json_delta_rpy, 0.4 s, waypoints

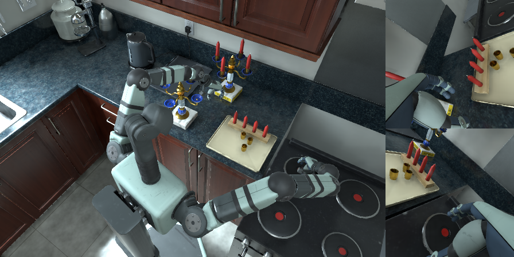R 580 -365 150, -12 23 -97, 90 44 0, 74, tips 12 -4 104, 20 83 105, 5 83 105, -8 34 55. L 611 158 232, 0 1 -100, -87 50 1, 44, tips 13 -11 105, 20 -68 105, 5 -68 105, -8 -34 55. Base. Camera -175 -429 1212, 45 43 -78, 68 -74 -1

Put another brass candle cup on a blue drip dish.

{"right": {"position": {"x": 0.2, "y": -0.5, "z": -0.2}, "thumb": {"thumb_x": -0.1, "thumb_y": -0.7, "thumb_z": 0.3}, "index": {"index_x": -0.1, "index_y": -0.6, "index_z": -0.1}, "middle": {"middle_x": 0.0, "middle_y": 0.2, "middle_z": 0.0}, "ring": {"ring_x": 0.0, "ring_y": 0.1, "ring_z": -0.4}}, "left": {"position": {"x": -13.5, "y": -120.4, "z": -80.1}, "rotation": {"roll": -0.5, "pitch": 0.0, "yaw": -22.2}, "thumb": {"thumb_x": 0.1, "thumb_y": 0.3, "thumb_z": 0.0}, "index": {"index_x": 0.0, "index_y": -0.2, "index_z": 0.0}, "middle": {"middle_x": 0.0, "middle_y": -0.1, "middle_z": 0.0}, "ring": {"ring_x": 0.0, "ring_y": 0.1, "ring_z": -0.5}}, "base": {"forward": -0.1, "left": 0.1, "turn_left": 0.0}}
